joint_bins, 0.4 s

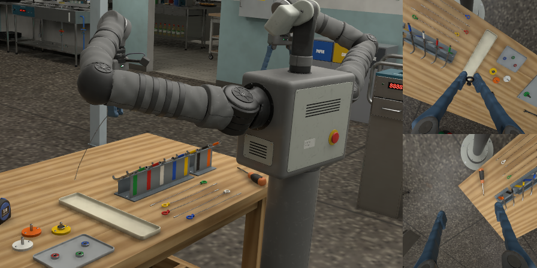R joints 137 68 -102 118 -113 140 -162, 365 -336 387, 0 0 -100, 32 95 0, 124. L joints 120 69 -95 113 -121 137 -156, 412 363 326, -3 -1 -100, -49 87 0, 16. Camera -929 1280 733, 70 -66 -28, -68 -73 6

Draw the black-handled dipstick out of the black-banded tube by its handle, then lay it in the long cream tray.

128 128 128 128 128 128 128 255 113 125 132 134 132 111 146 22
